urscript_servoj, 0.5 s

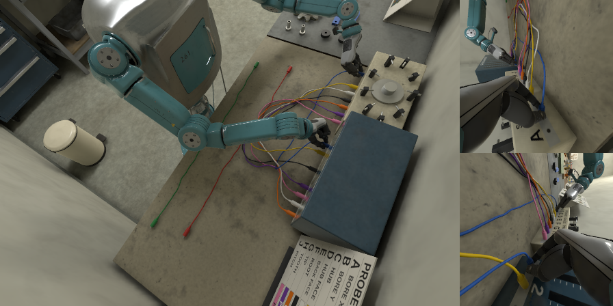R joints 55 5 -39 62 44 -53 -72, 661 -30 53, 62 -9 -78, 7 100 -6, 1, tips 16 35 124, 16 56 126, 6 45 63. L joints 48 32 -22 60 81 -59 -119, 659 311 52, 73 2 -68, 2 100 6, 0, tips 15 -37 124, 16 -58 126, 7 -45 63. Torso joints 333. Base. Camera 637 -437 821, -30 26 -92, 85 51 -13
servoj([0.9633, 0.0894, -0.6839, 1.0845, 0.7748, -0.9195, -1.2564]) # right
rq_move(253) # right
set_thumb([0.016, 0.035, 0.124]) # right
set_index([0.016, 0.056, 0.126]) # right
set_middle([0.006, 0.045, 0.063]) # right
servoj([0.8381, 0.5642, -0.3769, 1.0458, 1.4098, -1.0358, -2.0755]) # left
rq_move(255) # left
set_thumb([0.015, -0.037, 0.124]) # left
set_index([0.016, -0.058, 0.126]) # left
set_middle([0.007, -0.045, 0.063]) # left
set_torso([0.333])
set_base([0.000, 0.000, 0.0000])

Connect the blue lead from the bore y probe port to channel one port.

servoj([0.9704, 0.0840, -0.7054, 1.0991, 0.7174, -0.9423, -1.2167]) # right
rq_move(243) # right
set_thumb([0.015, 0.032, 0.123]) # right
set_index([0.015, 0.060, 0.125]) # right
servoj([0.8313, 0.5763, -0.4003, 1.0939, 1.3621, -1.0218, -2.0374]) # left
rq_move(244) # left
set_thumb([0.016, -0.033, 0.123]) # left
set_index([0.016, -0.061, 0.126]) # left
set_base([0.000, 0.000, -0.0002])
